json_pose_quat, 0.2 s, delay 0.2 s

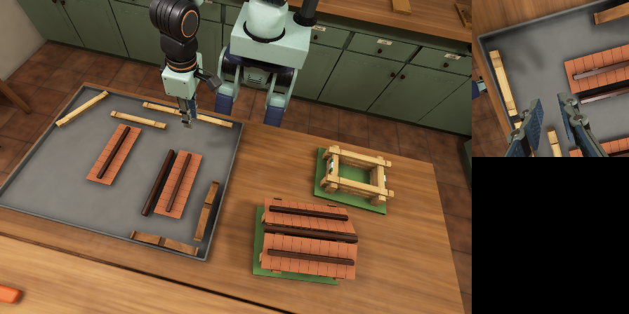R 447 -133 141, 0 0 -100, 100 0 0, 26. Base. Camera 840 53 671, -49 -5 -87, -23 97 8
{"arm": {"position": [0.447, -0.133, 0.141], "rotation": [0.001, 0.707, 0.707, 0.002], "gripper": 0.026}, "base": [0.000, 0.000, 0.000]}

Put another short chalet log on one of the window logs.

{"arm": {"position": [0.390, -0.230, 0.131], "rotation": [0.000, 0.705, 0.710, 0.001]}}
